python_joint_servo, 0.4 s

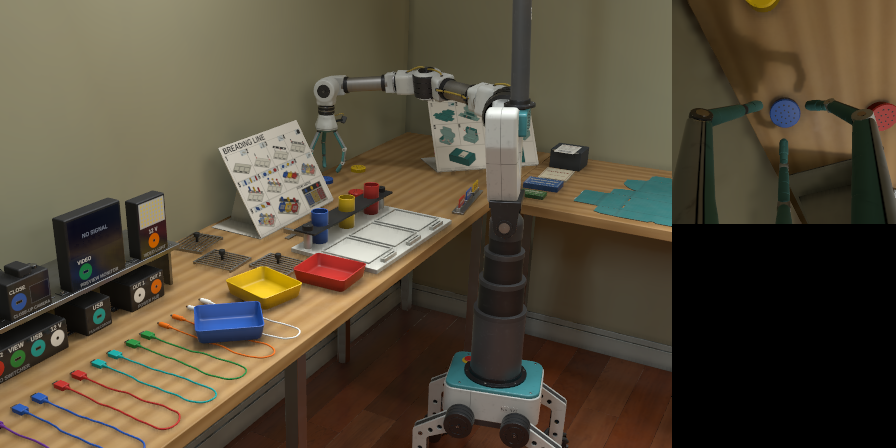R joints 97 43 -104 46 -81 84 66, 696 -403 902, 0 0 -100, -44 90 0, 73, tips 0 -43 200, 37 22 199, -37 21 199. Torso joints 329. Base. Camera -186 2384 1794, 27 -89 -35, -96 -29 0
arm.servo_j([1.690, 0.753, -1.811, 0.795, -1.405, 1.461, 1.145])
arm.gripper.move(0.073)
arm.move_thumb(0.000, -0.043, 0.200)
arm.move_index(0.037, 0.022, 0.199)
arm.move_middle(-0.037, 0.021, 0.199)
torso.move(0.329)
base.move(0.000, 0.000, 0.000)

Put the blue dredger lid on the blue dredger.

arm.servo_j([1.632, 0.738, -1.809, 0.780, -1.406, 1.407, 1.146])
arm.gripper.move(0.074)
arm.move_index(0.038, 0.022, 0.199)
arm.move_middle(-0.038, 0.021, 0.199)
